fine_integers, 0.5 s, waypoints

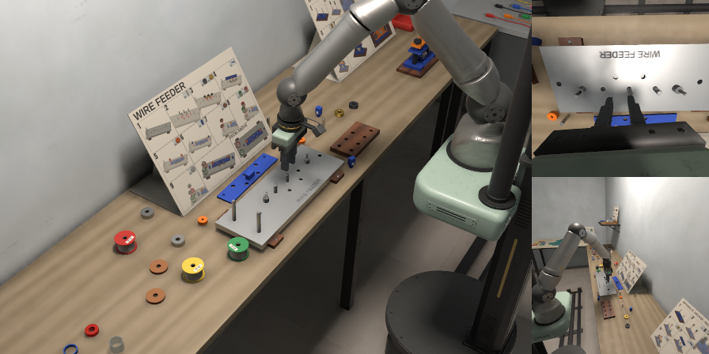R 448 306 75, 3 0 -100, -8 100 0, 26. Base. Camera -333 1532 1201, 44 -64 -63, -82 -57 0
44754,30565,7480,-1171,31135,20,2578,0,0,0

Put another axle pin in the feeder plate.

52490,15929,7252,-9347,27584,1110,2577,-2,-3,0
